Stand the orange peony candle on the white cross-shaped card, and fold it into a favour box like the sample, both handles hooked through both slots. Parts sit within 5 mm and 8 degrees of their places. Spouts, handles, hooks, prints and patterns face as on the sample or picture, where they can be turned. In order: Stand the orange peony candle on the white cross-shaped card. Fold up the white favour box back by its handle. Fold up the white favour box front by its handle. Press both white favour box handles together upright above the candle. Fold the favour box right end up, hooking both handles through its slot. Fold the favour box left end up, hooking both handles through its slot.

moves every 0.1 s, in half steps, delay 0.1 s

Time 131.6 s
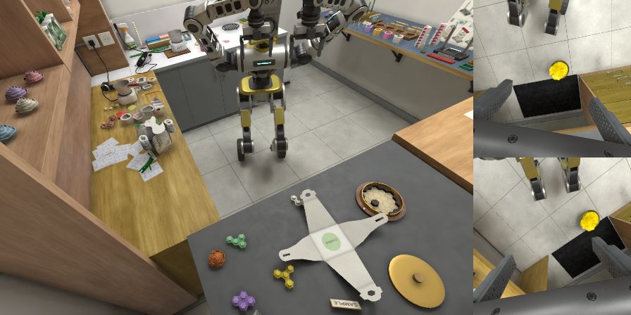C548 R516608496500600500600500501110e450571519 L568609490501600500600499501110e625577529

hold
B500500496
B500500485
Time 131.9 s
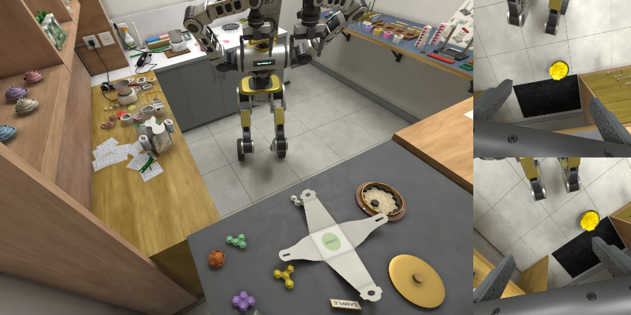C548 R516608496500600500600500501110e450571519 L568609490501600500600499501110e625577529

B500500471
B500500457
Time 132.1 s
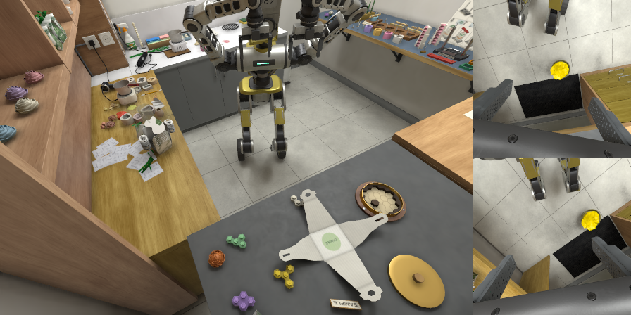C548 R514608497500600500600500498110e449571520 L566609489501600500600499498110e624577527

L499500499 B500500445
R499500501 B500500436
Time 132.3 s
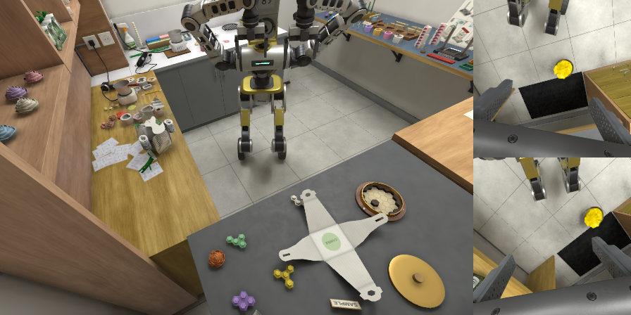C548 R509608498500600500600500491110e447571525 L561609486501600500600499491110e622577521

L497500500 B500500431
B500500428
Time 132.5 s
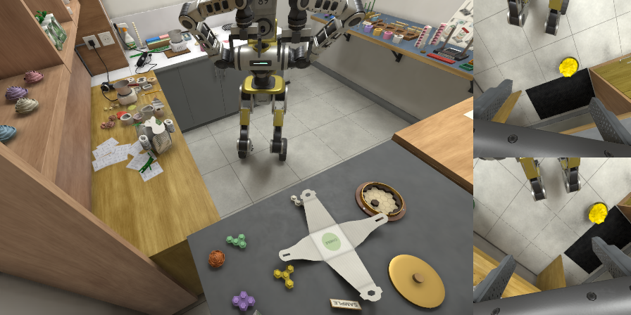C548 R502608500500600500598500481110e443571533 L552609483501600500598499481110e617577512

B500500428
B500500431
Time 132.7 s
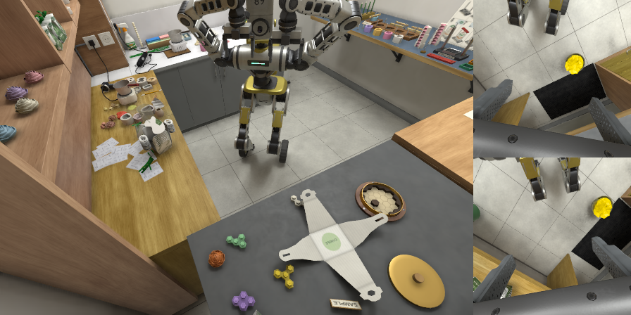C548 R495608504500600500596500470110e440571543 L543609481501600500596499470110e610577503

B500500438
B500500447
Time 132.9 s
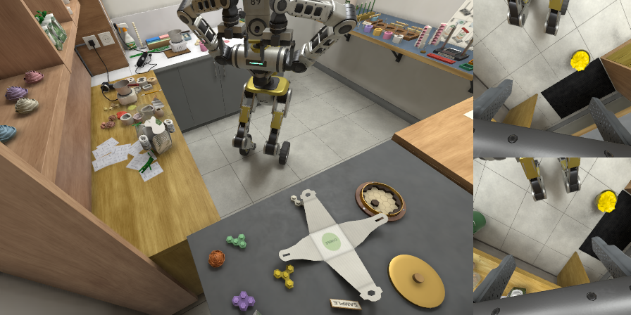C548 R491608506500600500593500463110e438571552 L536609480501600500593499463110e603577494

B500500458
B500500472
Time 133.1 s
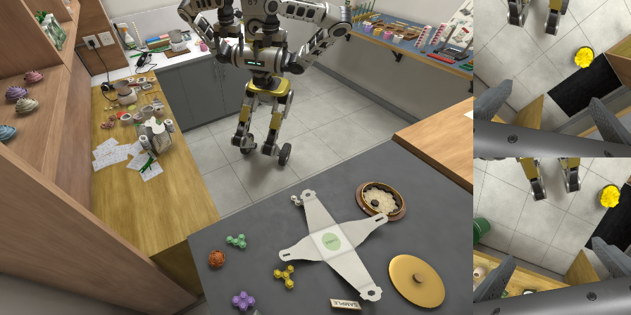C548 R486608510500600500589500455110e437571560 L529609480501600500589499455110e597577488

L503500500 B500500487
R501500499 B502500498
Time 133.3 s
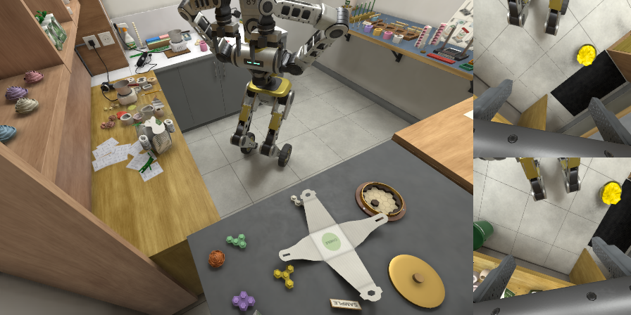C548 R483608512500600500587500451110e437571564 L524609480501600500587499451110e593577485

B508500505
B516500509
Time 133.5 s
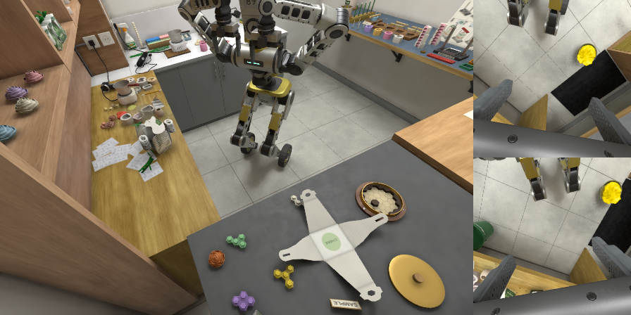C548 R483608511500600500587500451110e437571565 L525609480501600500587499451110e593577484

B524500512
B531500515
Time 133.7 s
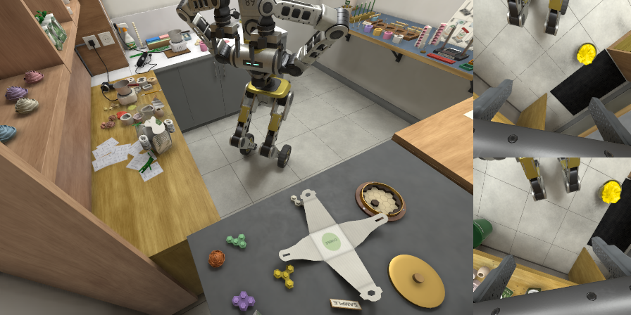C548 R482608507500600500588500452110e436571561 L524609476500600500588499452110e592577482

B537501519
B543501522
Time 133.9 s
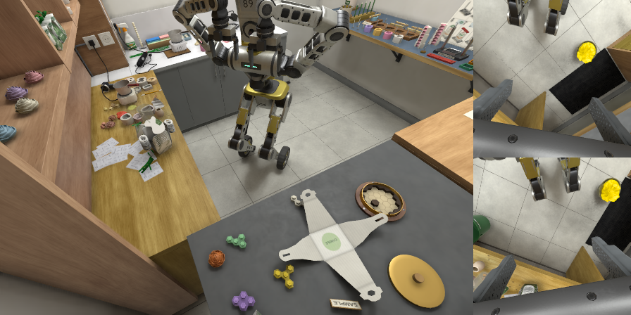C548 R480608502500600500589500454110e433571553 L523609472500600500589499454110e591577478

L501500499 B549501525
B554501528
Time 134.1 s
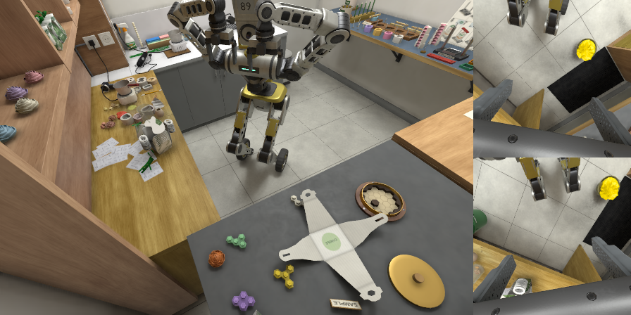C548 R477608489500600500590500457110e429571542 L522609461500600500590499457110e590577472

R500500497 B559502530
B563502532
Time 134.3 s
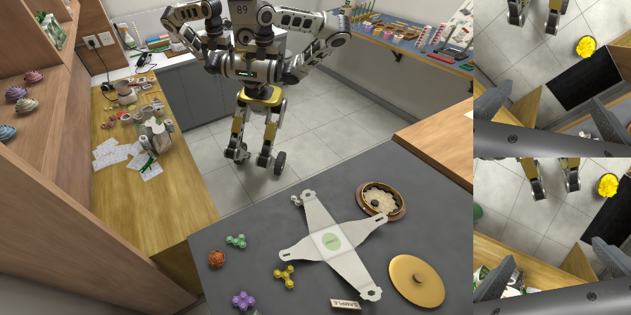C548 R475608476500600500592500461110e424571527 L520609450501600500592499461110e588577465

B566502534
B568502535
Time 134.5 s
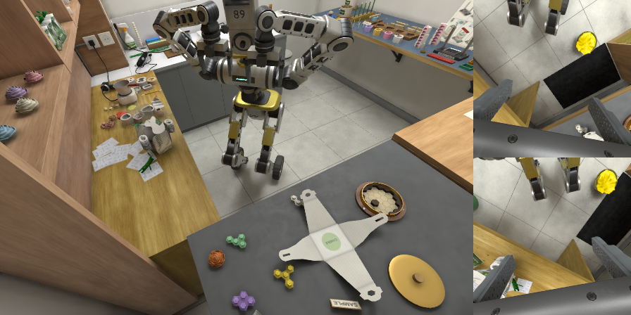C548 R473608461500600500594500466110e420571510 L519609437500600500594499466110e586577456

B570502536
B571503536
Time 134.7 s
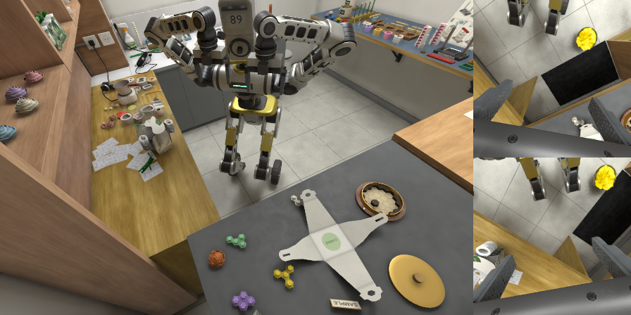C548 R472608449500600500595500470110e416571491 L519609427501600500595499470110e585577446

B571503537
B571503536
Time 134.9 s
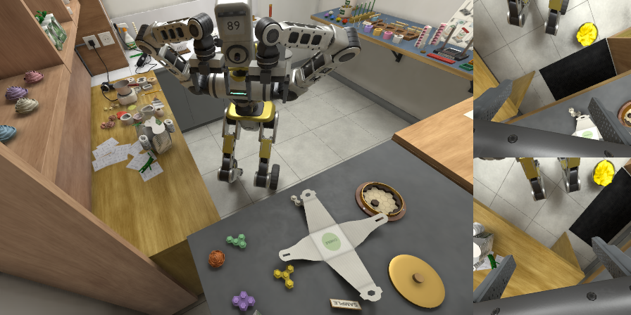C548 R471608432500600500597500475110e413571471 L520609413501600500597499475110e584577435

B569502536
B567502534
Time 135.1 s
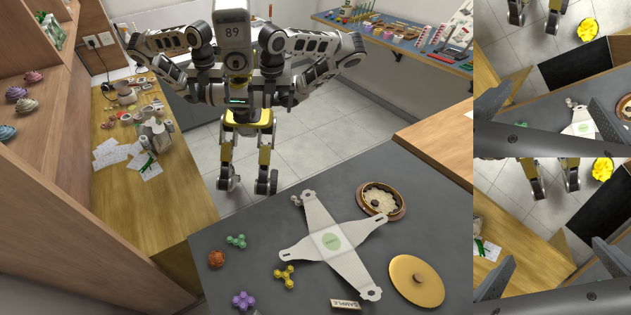C548 R471608411500600500598500482110e411571451 L521609395501600500598499482110e584577425

B564502533
B560502531
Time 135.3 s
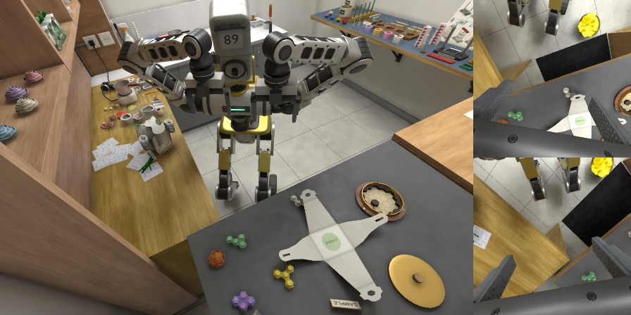C548 R472608399500600500599500486110e410571432 L523609386501600500599499486110e585577415

B556501529
B551501526
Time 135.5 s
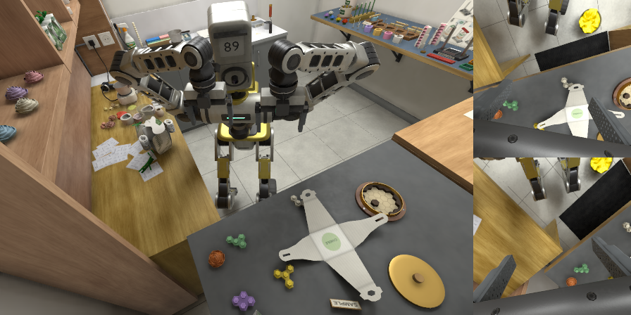C548 R474608382500600500600500492110e411571414 L526609371501600500600499492110e585577406

L500500500 B545501523
B539501520
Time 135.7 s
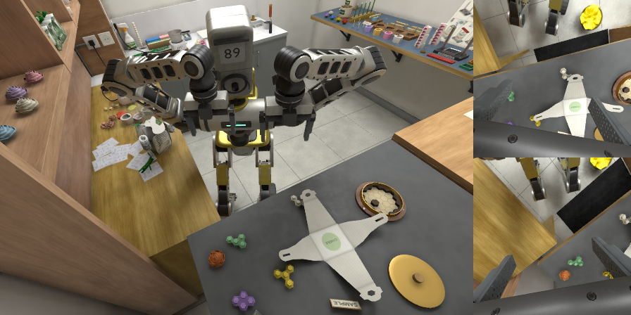C548 R476608370500600500600500496110e411571400 L528609361501600500600499496110e586577398

B532500517
R499500501 B526500513
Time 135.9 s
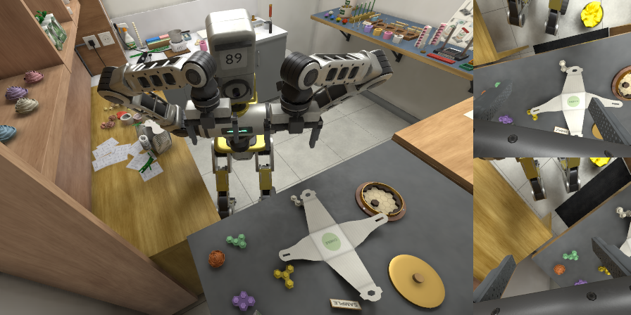C548 R478608364500600500600500498110e412571388 L530609356501600500600499498110e587577392

B519500510
B511500506
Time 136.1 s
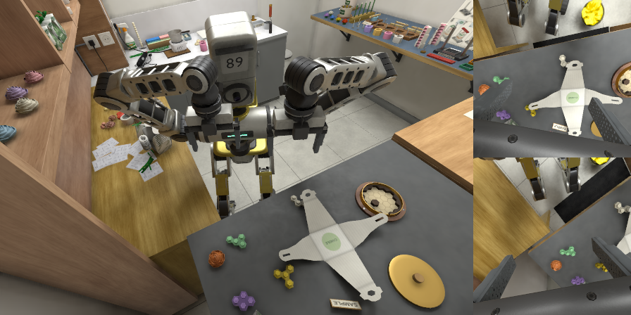C548 R479608356500600500600500501110e413571381 L531609350501600500600499501110e588577388

hold
hold
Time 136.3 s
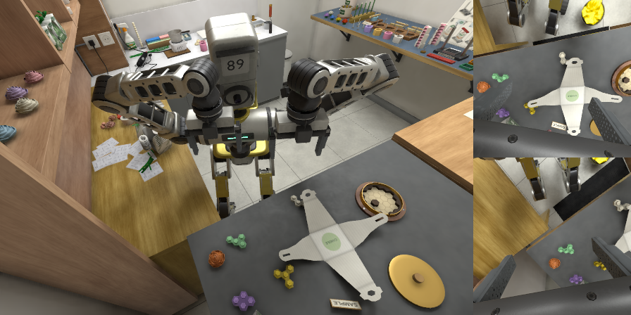C548 R480608354500600500600500501110e414571377 L532609348501600500600499501110e589577387

hold
hold
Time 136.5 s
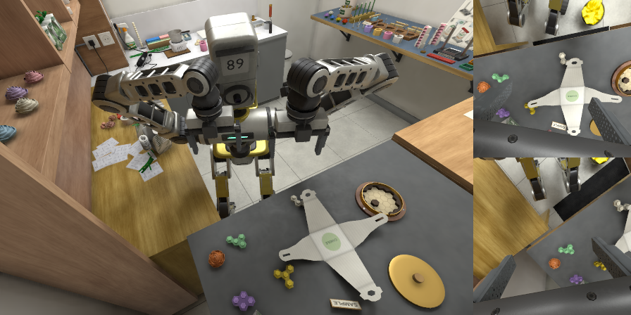C548 R480608355500600500600500501110e414571377 L532609349501600500600499501110e589577387

R500500500500500500460 L499500499500500500468
R497498500500504500460 L497502497500496500500
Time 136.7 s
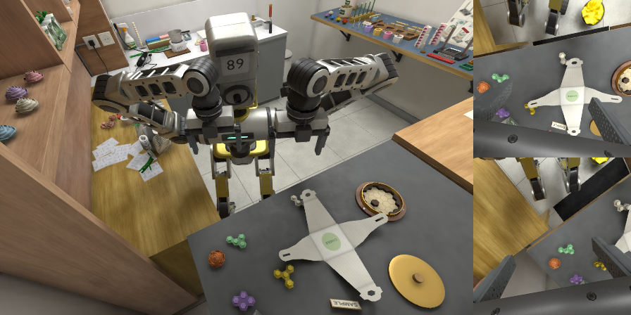C548 R480608355500600500600500501110e414571377 L532609348501600500600499501110e589577387

R492494500500508500460 L492506494500490500500
R483488500500514500460 L483514488500482500500
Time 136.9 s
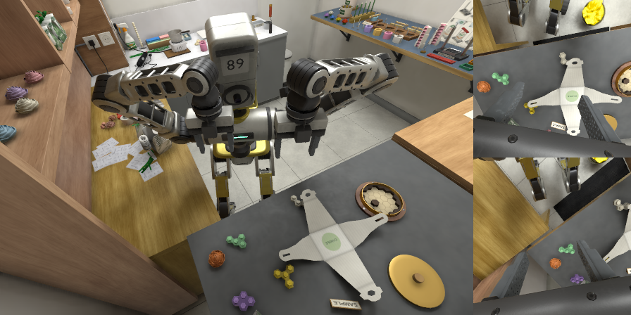C548 R479607355500600500600500499055e414571377 L532610348500600500600500504078e588577387

R475482499500520500460 L475520482500474500500
R466478499500526500470 L468526475500464500500
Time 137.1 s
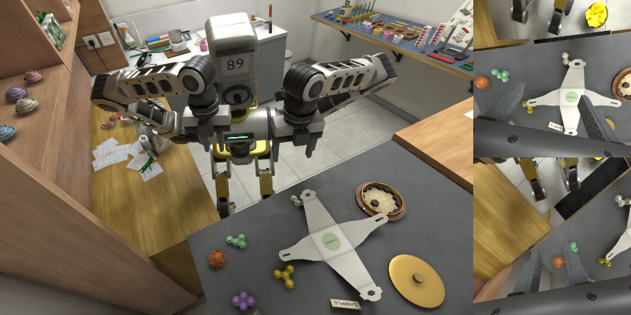C548 R477606355500600500600500493015e413571378 L529611347501600500599499511078e587577386

R463476499500528500500 L460530469500454500500
R466478499500528500500 L454536466500448500500
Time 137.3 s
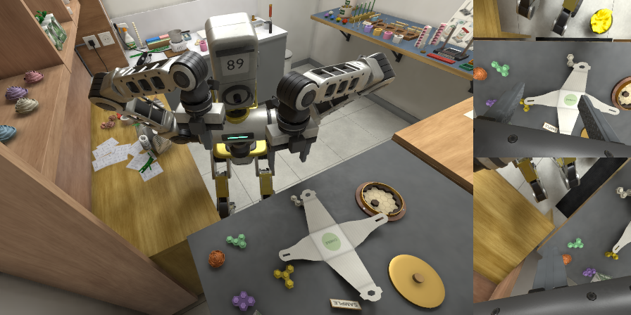C548 R473603355500600500599500483000e410571380 L526614344501600500597499526078e584576384

R475482499500524500500e490496521 L451538464500446500500e458494468
R482488498500516500500 L450540462500444500500e455494468
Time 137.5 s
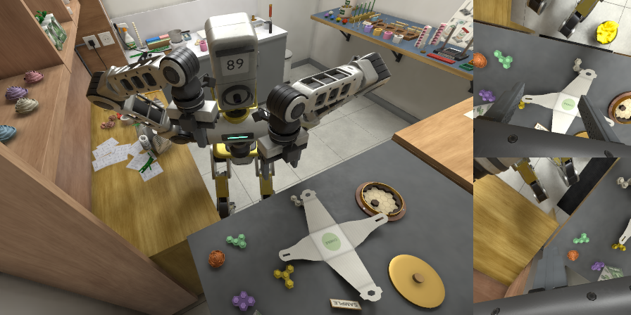C548 R470601354500600500596500473000e408571382 L520619340501600501589499545078e580574382

R489492500500510500500 L450540462499444501500e451494472
R494496500 L450538462499444501500e456504465
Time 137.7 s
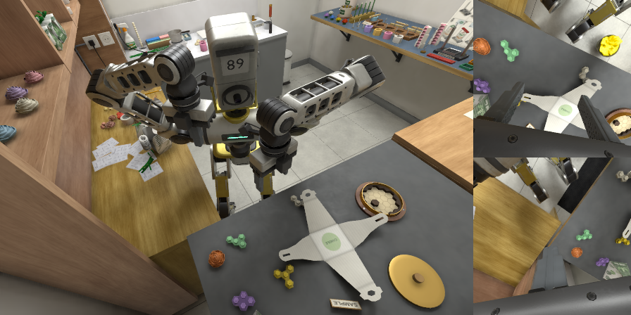C548 R468600354501600500595500468000e407571384 L515623336501600501578499563078e574574378

L451538464499444501500
R500500500 L451538464500444500500
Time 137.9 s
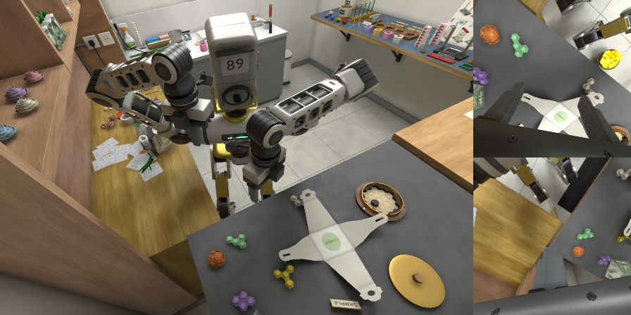C548 R468599354501600500594500467000e407571384 L509627331501600500563499578078e569574374

L448538463500444500500
L450540462500444500500
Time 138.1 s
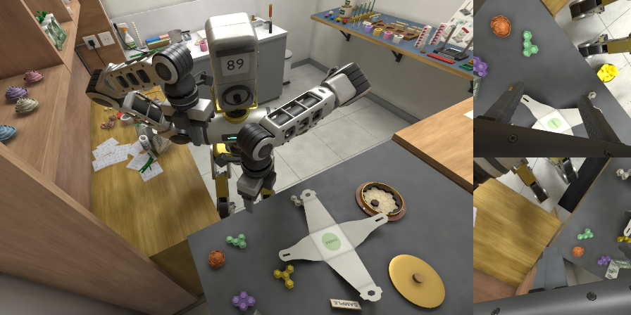C548 R468599354500600500594500467000e407571384 L504631328501600501545499589078e563574371

L453540462499444501500
L450538462499444501500e437508480
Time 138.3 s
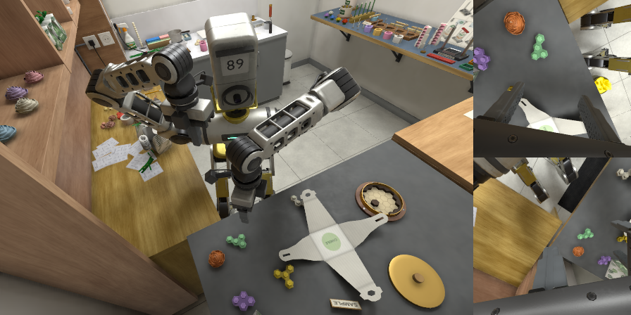C548 R468599354500600500594500467000e407571384 L498636323501600501525499597078e557575368

L450538462499444501500e433512482
L448540463500446500500e443526472
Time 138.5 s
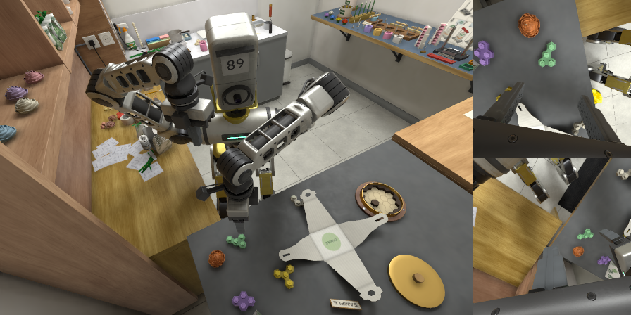C548 R468599354500600500594500467000e407571384 L493640319500600501503499600078e550576365

L451540464500446500500e451536464
L451538464499444501500e456542462
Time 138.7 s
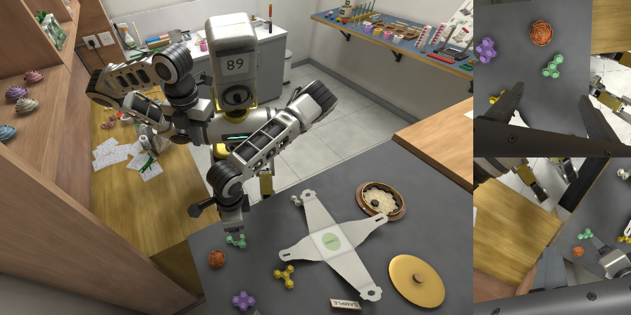C548 R468599354500600500594500467000e407571384 L487644315500600501483499599078e543579362

L450538462499444501500e457548464
L451538464500446500500e457554464
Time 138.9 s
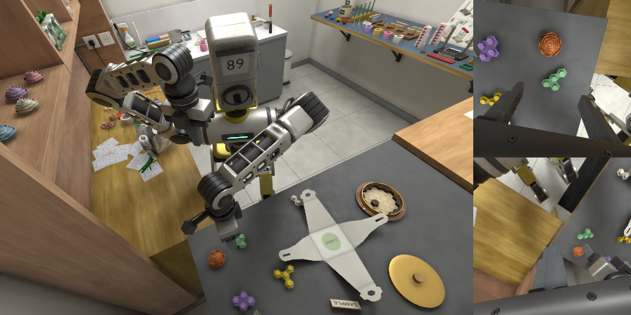C548 R468600354500600500594500467000e407571384 L482649311500600501462499593078e538583358

L456536465500450500500e460556467
L462536472497458500500e467552474
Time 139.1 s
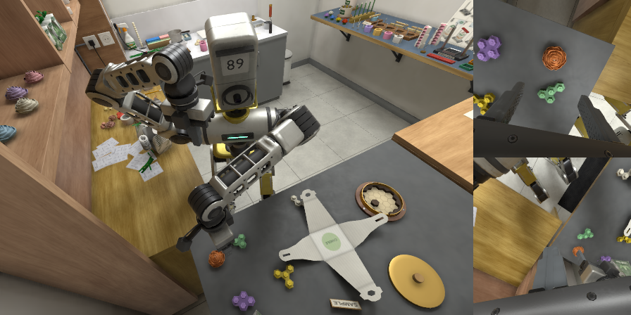C548 R468599354500600500594500467000e407571384 L477653307500600501445499583078e533589354

L471540478497466500500e474546478
L481550485500476500500e485544478
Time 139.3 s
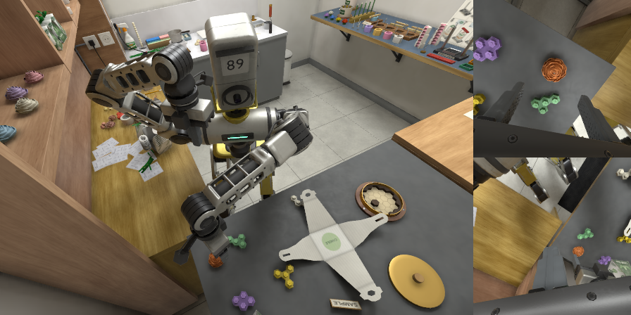C548 R468600354500600500594500467000e407571384 L473657304500600500433500574078e529595351

L489558491500486500500e496540479
L496550496e500526486
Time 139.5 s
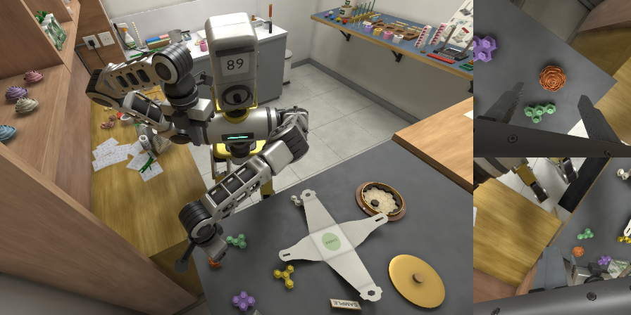C548 R468599354500600500594500467000e407571384 L471663303500600501427500568078e527600349

L499532499
L500516500
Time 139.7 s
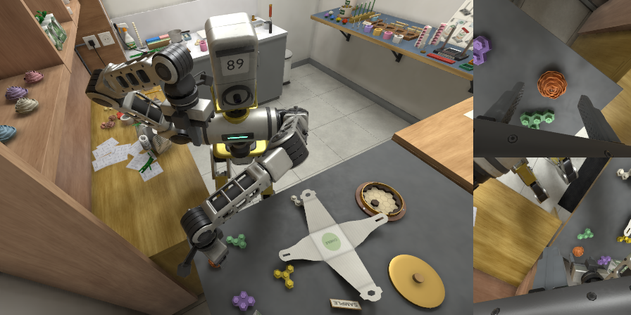C548 R468600354500600500594500467000e407571384 L471667303500600500426500568078e527603347

hold
hold
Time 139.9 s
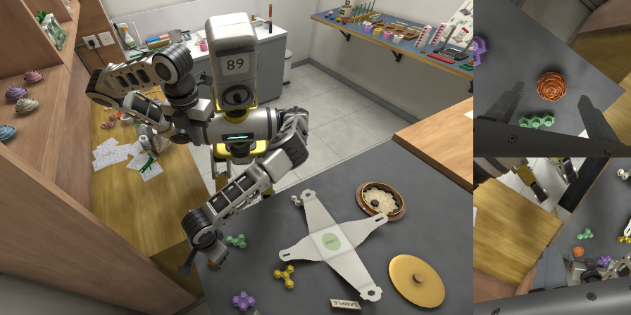C548 R468600354500600500594500467000e407571384 L471669303500600500426500568078e527604347

hold
L500510500
L500522500
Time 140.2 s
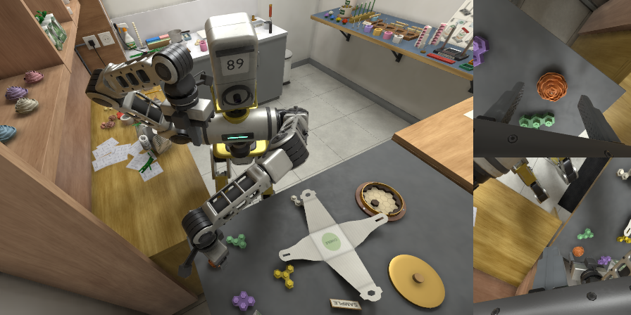C548 R468599354500600500594500467000e407571384 L471669303500600500426500568078e527604347

L501532501500498500500
L501538501e512522489
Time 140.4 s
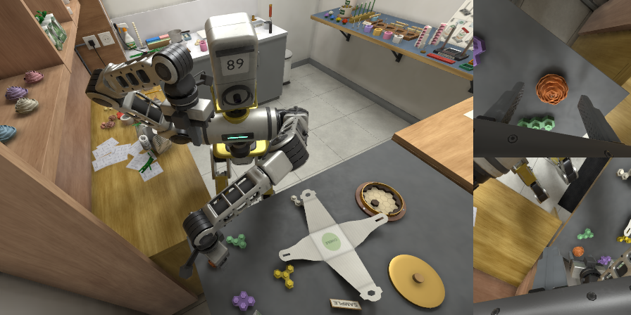C548 R468600354500600500594500467000e407571384 L471672303500600500426500568078e527605346

L501534501e513524488
L501526501e507514493
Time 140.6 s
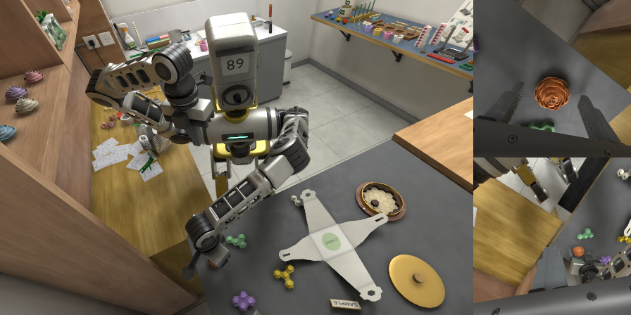C548 R468600354500600500594500467000e407571384 L471676303500600500426500567078e528607345

L501514501
L500504500
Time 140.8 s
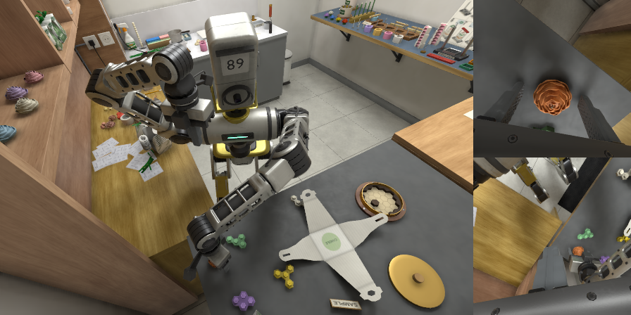C548 R468599354500600500594500467000e407571384 L471678303500600500426500567078e529609344

hold
L500500500501500501464
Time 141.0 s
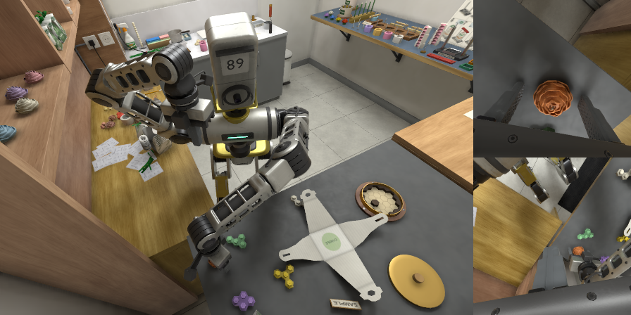C548 R468600354500600500594500467000e407571384 L471679303500600500426500567078e529609344

L500500500
hold
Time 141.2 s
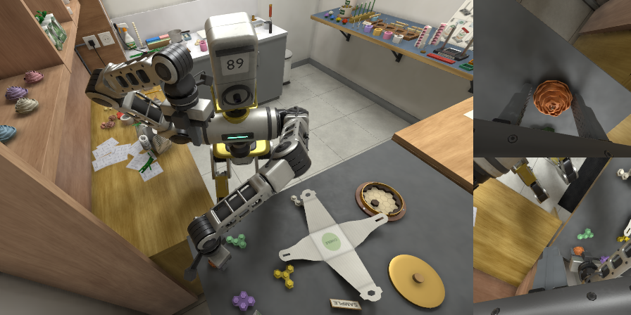C548 R468600354500600500594500467000e407571384 L471679303500600500426499567048e529609344

hold
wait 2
L500486500500500500490
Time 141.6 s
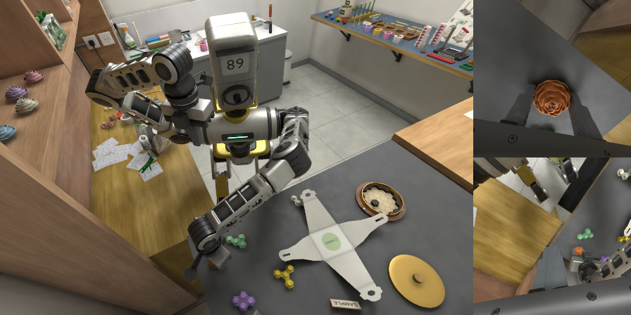C548 R468599354500600500594500467000e407571384 L471679303500600501426499567048e529609344

L500468500
L503444500500498500500
